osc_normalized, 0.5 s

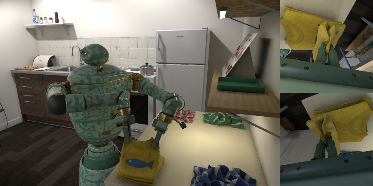R 495 2 912, 43 -5 -90, -55 78 -30, 8. L 593 86 913, -1 -43 -90, 70 -65 30, 8. Base. Camera 1287 -348 1392, -85 45 -27, 47 88 -2

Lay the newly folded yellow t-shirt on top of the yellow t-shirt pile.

[-0.122, 0.141, -0.211, -0.129, -0.125, -0.050, 0.92, -0.134, 0.144, -0.214, -0.125, -0.127, 0.055, 0.92, 0.000, 0.000, 0.000]
